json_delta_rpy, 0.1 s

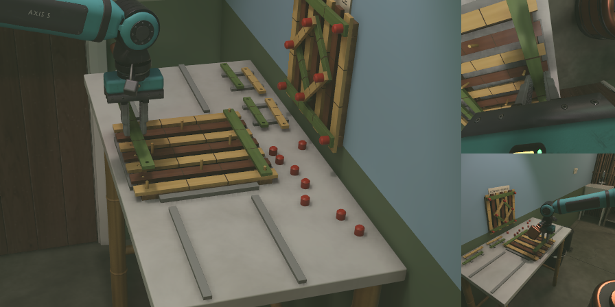R 717 -53 83, 0 0 -100, -94 33 0, 23. Camera 56 -1249 853, 52 68 -52, 81 -58 4

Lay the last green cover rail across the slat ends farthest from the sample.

{"arm": {"position": {"x": -0.2, "y": 0.0, "z": -13.3}, "grip": 0.00}}
